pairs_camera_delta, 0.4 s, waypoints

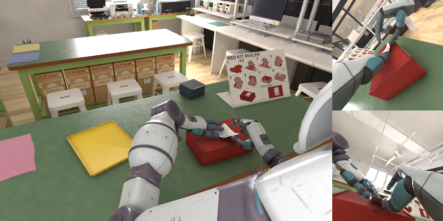R 281 86 927, -40 -2 92, -1 -100 -3, 17, tips 21 32 153, 23 85 155, 9 54 93. L 131 131 1007, 8 66 75, -91 35 -21, 35, tips 72 -128 91, 37 -178 119, 7 -189 126. Base. Camera 685, -1 -85 -53

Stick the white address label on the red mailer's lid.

R: position x=+0 y=+1 z=-1 rotation rx=-0.1 ry=+0.0 rz=+0.0 grip=-1 thumb thumb_x=+0 thumb_y=-1 thumb_z=+0 index index_x=+0 index_y=+0 index_z=+0 middle middle_x=+0 middle_y=+1 middle_z=-1 | L: position x=-3 y=+13 z=+7 rotation rx=-1.9 ry=-2.5 rz=+4.3 grip=-15 thumb thumb_x=+0 thumb_y=+0 thumb_z=+0 index index_x=+5 index_y=+17 index_z=+16 middle middle_x=+0 middle_y=+6 middle_z=+6 | base forward=+0 left=+0 turn_left=+0.0
